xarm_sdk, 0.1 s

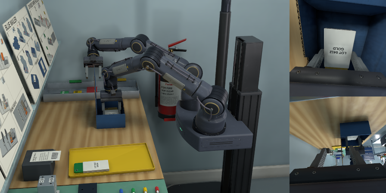R 608 -334 950, 3 77 -63, -100 3 -2, 62. L 519 -107 819, 0 1 -100, 100 -1 0, 71. Base. Camera 585 1734 1641, -12 -92 -37, -99 13 0
right.set_servo_cartesian([607.8, -334.0, 950.1, -178.5, 50.7, -90.6])
right.set_gripper_position(476)
left.set_servo_cartesian([519.4, -106.8, 818.5, 179.9, -0.4, 89.7])
left.set_gripper_position(552)
base.move(0.0, 0.0, 0.0)

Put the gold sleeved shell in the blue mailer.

right.set_servo_cartesian([607.9, -333.8, 950.1, -178.5, 50.7, -90.6])
left.set_servo_cartesian([518.4, -105.8, 817.7, 180.0, -0.4, 89.7])
left.set_gripper_position(500)
base.move(-0.1, 0.0, 0.0)
